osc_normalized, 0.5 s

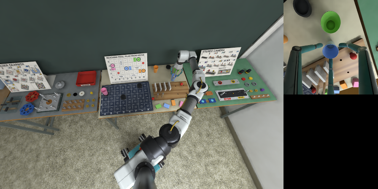R 445 -764 70, 0 0 -100, -100 0 0, 66, tips 0 -39 200, 34 20 200, -34 20 200. Base. Head -36 62. Camera 63 -51 1031, 38 -27 -89, -59 -81 0

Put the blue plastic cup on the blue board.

[0.000, 0.000, 0.000, 0.000, 0.000, 0.000, 0.60, 0.000, 0.055, -0.005, -0.060, -0.034, -0.011, 0.063, -0.036, -0.011, 0.000, 0.000, 0.000, 0.000, 0.000]
